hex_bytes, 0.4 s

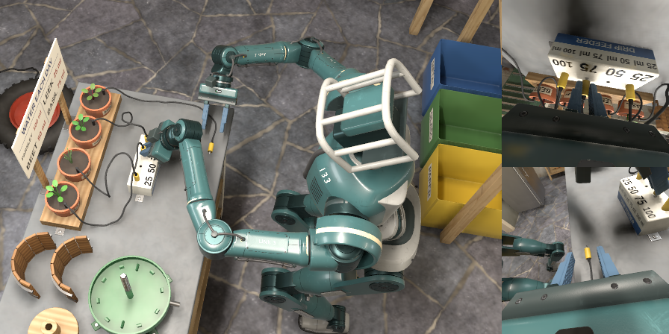R -8 1586 979, -13 61 -78, -99 0 17, 42. L -196 1576 888, -60 79 16, -25 1 -97, 13. Base. Camera 1659, 6 88 47, 100 -7 0

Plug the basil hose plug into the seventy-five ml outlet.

8008008008008008009D58728018917ED7FA80BFFF800800800
